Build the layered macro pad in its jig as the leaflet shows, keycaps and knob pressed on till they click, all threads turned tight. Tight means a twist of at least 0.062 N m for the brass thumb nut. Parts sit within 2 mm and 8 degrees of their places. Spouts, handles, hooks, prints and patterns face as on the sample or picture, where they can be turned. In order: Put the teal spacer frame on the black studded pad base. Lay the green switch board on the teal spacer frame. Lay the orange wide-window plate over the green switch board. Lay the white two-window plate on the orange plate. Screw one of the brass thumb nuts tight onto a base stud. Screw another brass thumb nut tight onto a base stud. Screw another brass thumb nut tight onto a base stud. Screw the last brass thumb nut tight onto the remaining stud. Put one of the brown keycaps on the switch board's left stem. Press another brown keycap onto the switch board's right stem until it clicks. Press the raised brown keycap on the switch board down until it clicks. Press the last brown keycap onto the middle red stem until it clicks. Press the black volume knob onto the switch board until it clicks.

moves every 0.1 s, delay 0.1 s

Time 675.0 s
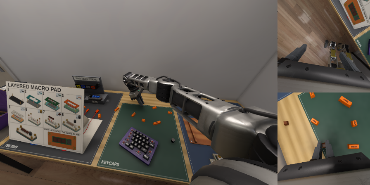C535 R506613373541590484465500406013e528550327 L400556247500600500588500548110e389500176 E471536

hold
hold
R500494500
R500486500
R503478497500497500500
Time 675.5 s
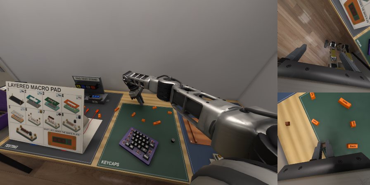C535 R506610373541590484465500406013e530549328 L400556247500600500588500548110e389500176 E471536

R507475493500492500500
R514477488500485500500
R518482484500480500500
R520486481500477500500e546489502
R518488482499479500500e539484500
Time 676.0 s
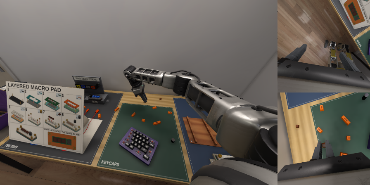C535 R514599367544590498494501400013e551545331 L400556247500600500588500548110e389500176 E471536

R515491485499483500500e529483499
R509495491499489500500e516490499
Re507496499
hold
hold
